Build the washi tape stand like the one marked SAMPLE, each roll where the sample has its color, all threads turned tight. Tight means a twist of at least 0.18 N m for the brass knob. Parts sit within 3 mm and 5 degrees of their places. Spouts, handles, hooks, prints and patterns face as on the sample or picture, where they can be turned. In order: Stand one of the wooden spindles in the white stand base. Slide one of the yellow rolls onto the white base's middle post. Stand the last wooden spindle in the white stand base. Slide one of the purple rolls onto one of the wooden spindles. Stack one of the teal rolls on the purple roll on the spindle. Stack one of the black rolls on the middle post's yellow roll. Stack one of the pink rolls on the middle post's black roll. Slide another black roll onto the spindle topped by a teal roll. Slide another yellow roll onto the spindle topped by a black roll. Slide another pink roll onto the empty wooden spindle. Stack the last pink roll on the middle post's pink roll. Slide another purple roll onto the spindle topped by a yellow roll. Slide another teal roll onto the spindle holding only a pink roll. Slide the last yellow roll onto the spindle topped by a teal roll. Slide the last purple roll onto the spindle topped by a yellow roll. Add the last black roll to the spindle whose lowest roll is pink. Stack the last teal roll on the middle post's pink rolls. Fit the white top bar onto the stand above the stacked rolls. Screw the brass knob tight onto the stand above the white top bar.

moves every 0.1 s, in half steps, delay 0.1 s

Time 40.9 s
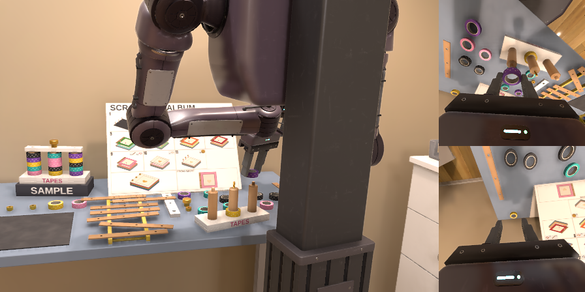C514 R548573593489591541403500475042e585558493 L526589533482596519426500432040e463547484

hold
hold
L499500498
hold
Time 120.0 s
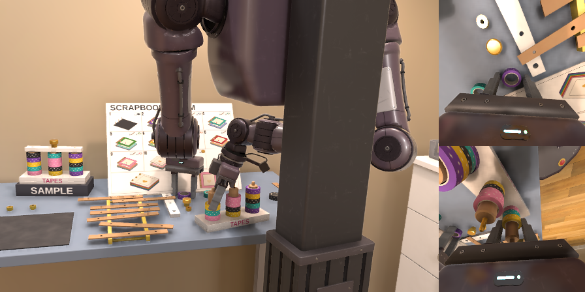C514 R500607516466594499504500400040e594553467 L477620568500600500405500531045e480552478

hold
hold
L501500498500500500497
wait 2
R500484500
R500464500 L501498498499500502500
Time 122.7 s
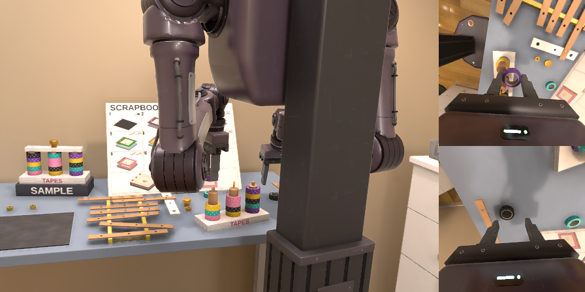C514 R548608572493597525403500475057e590556478 L498589521500600500455499589040e485557435

R504506501 L507508483498508499500
L504508495
hold
L501502498500500500500
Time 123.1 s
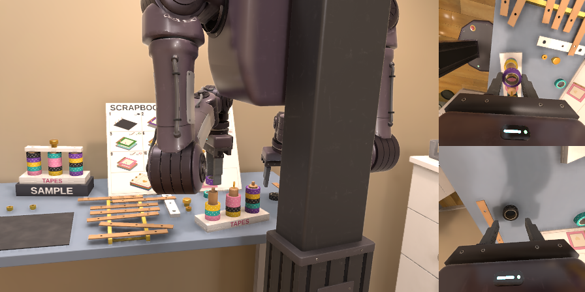C514 R550610574494597525402500479057e588557478 L500591517500600500462500592040e484556431

hold
hold
hold
R501508498e490500499 L500510494
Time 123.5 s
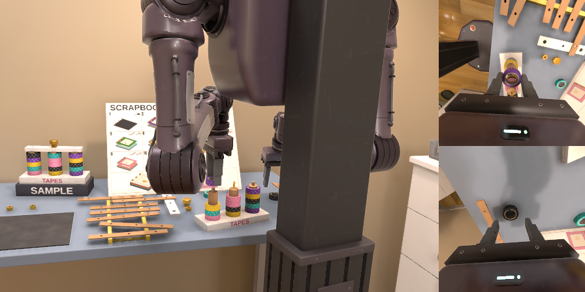C514 R550610574494597525402500478057e588557478 L500591517500600500462500592040e484556431

R502518499501500498500e484500498 L500522492
R502524499e483500495 L500530494502500501500
R500526500 L499536498
R501528498 L498540499
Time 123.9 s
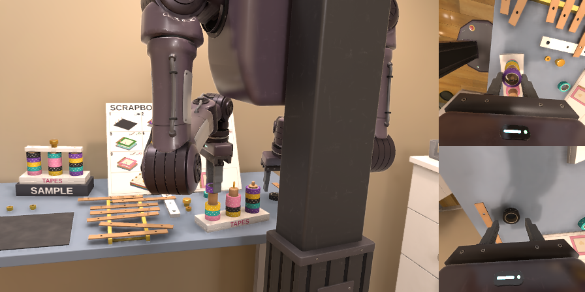C514 R550614574495597525402500478057e585556478 L500596516500600500462500592040e482556430

R502524499 L500538500
R502518499 L501526498
R501510498 L501514498
R499504498 L501506498
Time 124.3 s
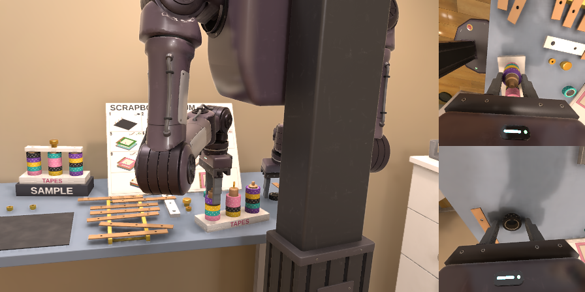C514 R550619574495597525402501478057e582556477 L500604516500600500462500592040e479556429

hold
hold
R501498498500502500481 L501498498500500500511
hold
R500498500
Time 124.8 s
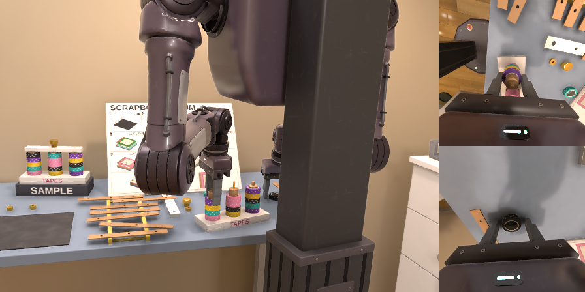C514 R550620574495597525402501479057e582556476 L500604516500600500462500592040e479556429

hold
hold
R501498498502500501496
L501500498
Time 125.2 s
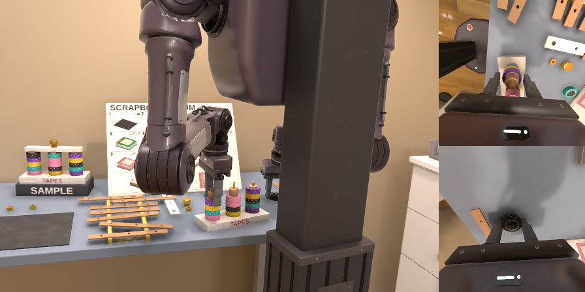C514 R550620574495597525402501479041e582556477 L500604516500600500462500592051e479556429

hold
hold
R501486498 L501486498
R499468498499500502500 L498468499
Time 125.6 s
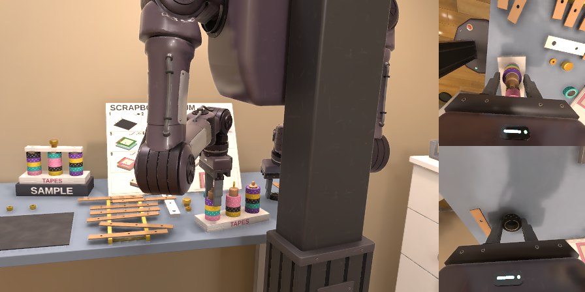C514 R550620574495596526402500479041e582556476 L500604516500600500462500592051e479556429

R496444493 L491446502500496500500
R488426484 L478432504500490500500
R472424467 L454444510500480500500
R456432450 L431468518500470500500
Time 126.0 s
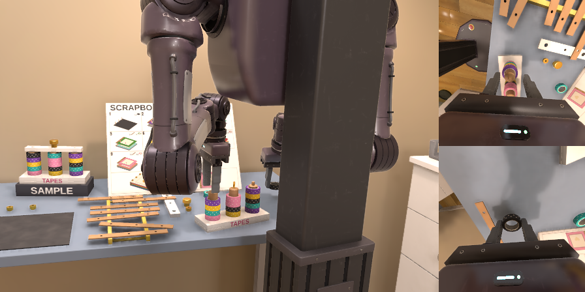C514 R549608572494596526402500479041e589556478 L498593517500600500459500591051e483556430

R445448437 L416494524500464500500
R439462429498498499500 L409512526500460500500
R436470426 L407520528500460500500
R436472426 L406522525499460502500
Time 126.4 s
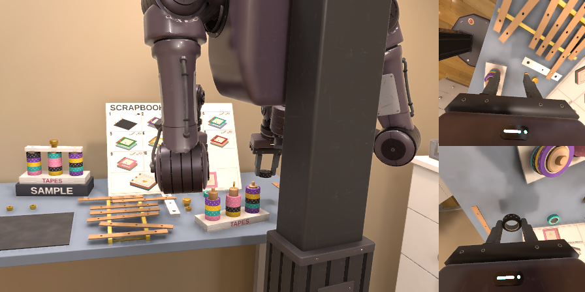C514 R537596559494596526402500479041e609553495 L480591522500600500436500577051e486557435

R434472425 L408520524499462502500
R434470425 L412518523502464501500
R434470425 L431516518502470501500
R436470426 L451510513499478502500
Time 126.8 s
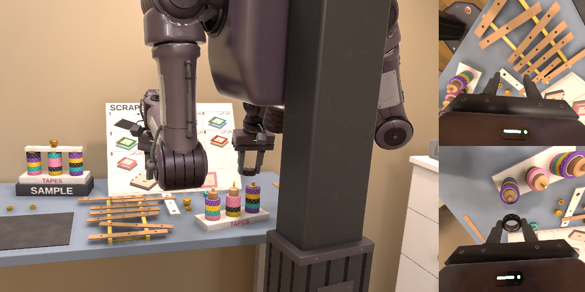C514 R523590543495597526402500479041e611549517 L460596528500600500416501555051e484558443

R436468426 L469504506499486502500
R433472427 L483502501
R435484429 L494502500502498501500
R442500434
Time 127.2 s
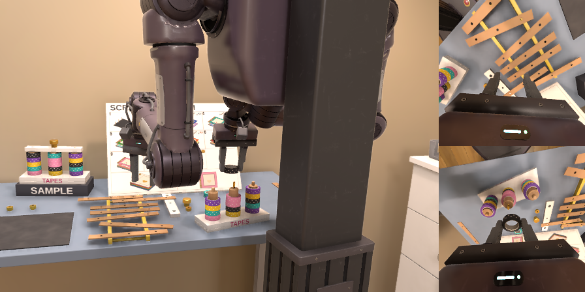C514 R510584527495597525402500479041e597548528 L452598530500600499411500545051e482558446

R461518454
R480530476
R494524490
R501514498
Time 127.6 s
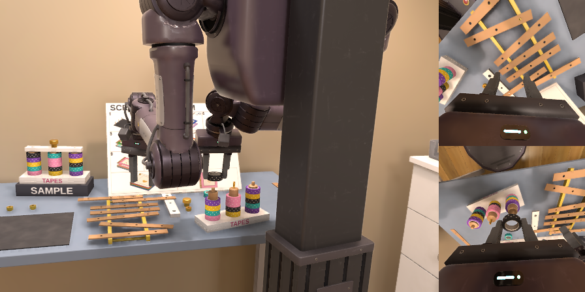C514 R500588517495597525402500479041e586550527 L451598530500600500410500544051e482558446

R502506501
hold
hold
R501500498
hold
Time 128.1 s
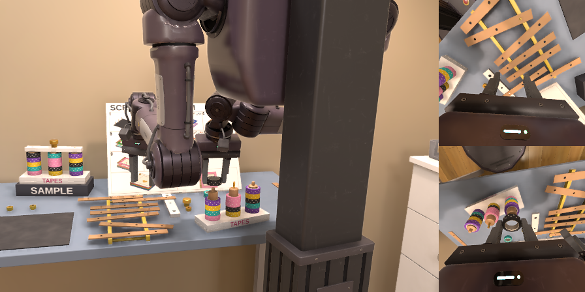C514 R500590517494597525402500479041e587551526 L451598530500600500410500544051e482558446

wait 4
L502498499
hold
hold
R502508501
R499516502
R500524500
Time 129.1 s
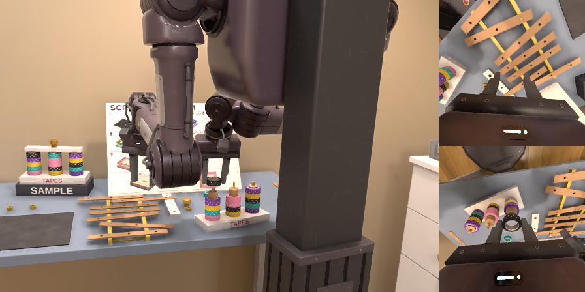C514 R500591517494597525402500479041e587551526 L452598530500600500410500544051e482558446

R502528499
R502530499
R502528499
R501520498 L502498501
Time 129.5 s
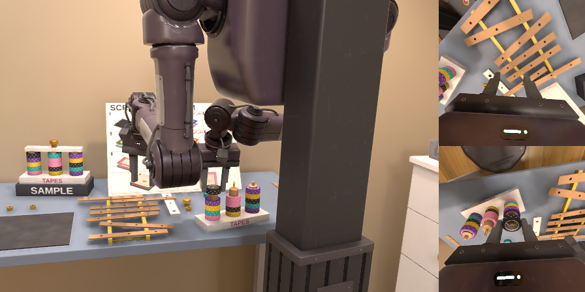C514 R500597517494597525402500479041e588552523 L452598530500600500410500544051e482558446

R500510500500500500510
R501504498
hold
hold
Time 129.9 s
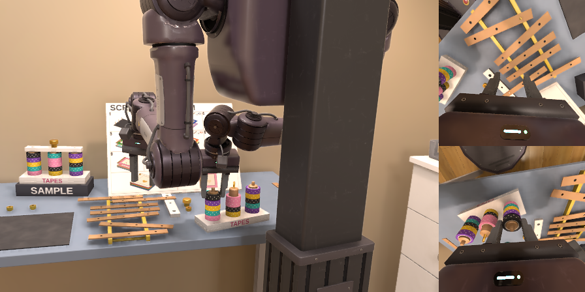C514 R500600517495597525402500479046e588553521 L452598530500600500410500544051e482558446

hold
hold
R501486502 L501498498500498500500
R501474511 L499498498
R500472537500504500500
